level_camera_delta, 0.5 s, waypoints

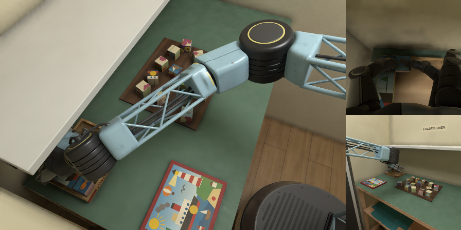R -345 683 290, -64 71 31, 41 -2 91, 32, tips 0 -29 157, 30 113 167, 0 26 161, -30 111 167. Camera 738, 1 84 54, 100 -1 0

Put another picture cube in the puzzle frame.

R500491500500500500504t500498500i500501500m500502500r500500500
